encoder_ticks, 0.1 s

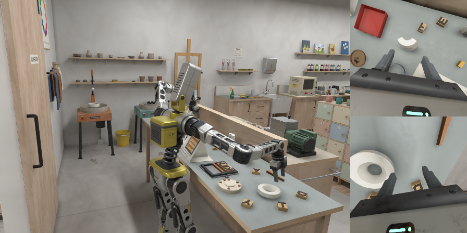R joints 22 77 -21 89 -109 81 -91, 421 -532 79, 18 -10 -98, 98 10 17, 67. L joints -28 133 15 96 -78 47 23, 532 415 255, 48 19 -86, -5 -97 -25, 70. Torso joints 473. Base. Camera -834 -1272 745, 54 81 -23, 83 -55 2
2293,2923,1805,3060,812,2965,1012,67,1730,3566,2221,3141,1163,2585,2308,70,473,0,0,2048

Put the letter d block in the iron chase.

2416,2846,1748,2921,674,3004,878,67,1730,3566,2221,3142,1162,2585,2308,70,473,0,0,2048
